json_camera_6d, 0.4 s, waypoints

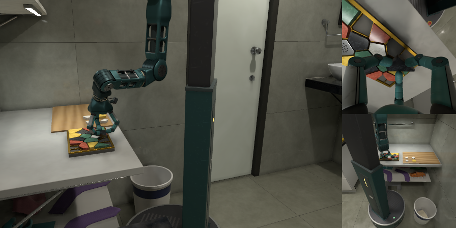R -284 80 1143, -1 96 29, 52 26 -81, 31, tips 0 -25 136, 20 12 136, -20 11 137. Base. Camera 470, 1 -96 -29
{"arm": {"position": [-0.284, 0.080, 1.143], "rotation": [0.853, -0.143, 0.502, 0.522, 0.257, -0.814], "gripper": 0.031, "thumb": [0.000, -0.025, 0.136], "index": [0.020, 0.012, 0.136], "middle": [-0.020, 0.011, 0.137]}, "base": [0.000, 0.000, 0.000]}

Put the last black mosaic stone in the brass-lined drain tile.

{"arm": {"position": [-0.286, 0.080, 1.144], "rotation": [0.853, -0.144, 0.502, 0.522, 0.253, -0.815], "gripper": 0.016, "thumb": [0.000, -0.020, 0.134], "index": [0.014, 0.008, 0.132], "middle": [-0.014, 0.007, 0.133]}, "base": [-0.015, 0.000, 0.037]}
